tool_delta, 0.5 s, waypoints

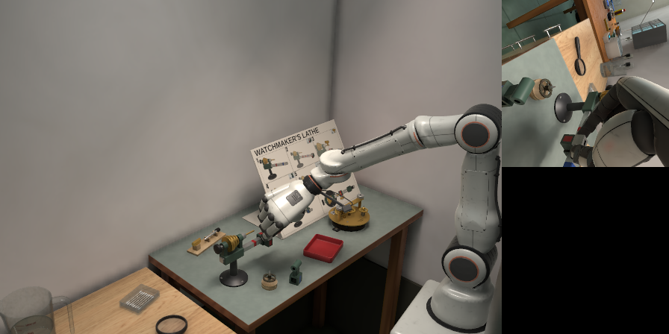R 55 864 1393, -42 82 37, -69 -3 -72, 3, tips 23 48 176, 23 81 178, 9 64 89, -14 61 80, -31 59 72. Camera 978, 0 42 91, 100 0 0

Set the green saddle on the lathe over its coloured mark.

R500540501498500500497t504537484i506464482m500499500r500500500l501500500
